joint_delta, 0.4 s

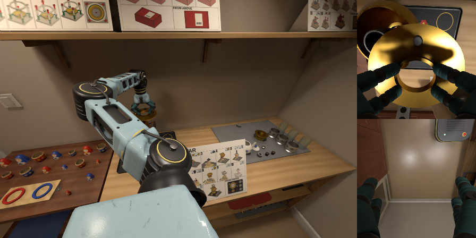R joints 25 128 -16 103 -54 94 90, 330 -477 1267, 0 0 -100, 0 100 0, 112, tips 19 -66 131, 19 66 131, -19 66 131, -19 -66 131. L joints 70 139 -86 73 -72 86 -66, -6 725 1121, 0 -1 -100, 100 1 0, 41, tips 19 29 113, 19 -29 114, -19 -29 114, -19 29 114. Torso joints 802. Base. Head 78 36. Camera 69 86 1519, 17 79 -59, 98 -21 0

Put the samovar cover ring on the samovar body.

R499500500500500500500500 L544457427301497498331485t500492497i500513494m500514493r500487493 B500500500
